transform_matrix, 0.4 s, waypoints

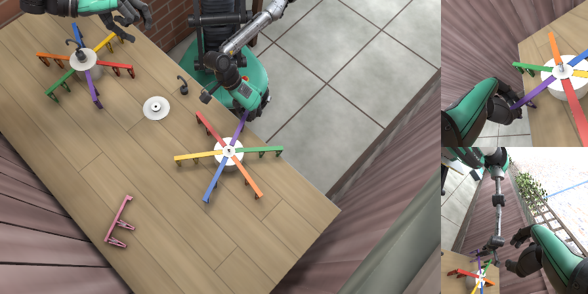R 515 -228 380, 34 54 -77, -39 83 40, 34, tips 15 23 124, 24 72 125, 6 72 125, -10 40 66, -21 39 60. L 612 39 70, 3 1 -100, -55 -84 -3, 9, tips 16 -34 124, 21 -59 126, 3 -58 125, -9 -40 66, -21 -39 60. Base. Camera 1067 -75 1023, -35 3 -94, 8 100 0
right matrix: -0.854 -0.393 0.340 0.515 -0.168 0.828 0.535 -0.228 -0.492 0.400 -0.773 0.380; gripper: 0.034; thumb: 0.015 0.023 0.124; index: 0.024 0.072 0.125; middle: 0.006 0.072 0.125; ring: -0.010 0.040 0.066; little: -0.021 0.039 0.060
left matrix: 0.837 -0.547 0.031 0.612 -0.548 -0.837 0.013 0.039 0.019 -0.028 -0.999 0.070; gripper: 0.009; thumb: 0.016 -0.034 0.124; index: 0.021 -0.059 0.126; middle: 0.003 -0.058 0.125; ring: -0.009 -0.040 0.066; little: -0.021 -0.039 0.060
base: 0.000 0.000 0.000

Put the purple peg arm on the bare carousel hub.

right matrix: -0.853 -0.388 0.348 0.515 -0.161 0.831 0.533 -0.227 -0.496 0.399 -0.771 0.380; index: 0.023 0.071 0.125; ring: -0.010 0.040 0.067; little: -0.020 0.039 0.060
left matrix: 0.832 -0.553 0.033 0.612 -0.554 -0.832 0.013 0.039 0.020 -0.029 -0.999 0.071; gripper: 0.017; thumb: 0.016 -0.029 0.125; index: 0.021 -0.065 0.126; middle: 0.003 -0.063 0.125; ring: -0.010 -0.040 0.066
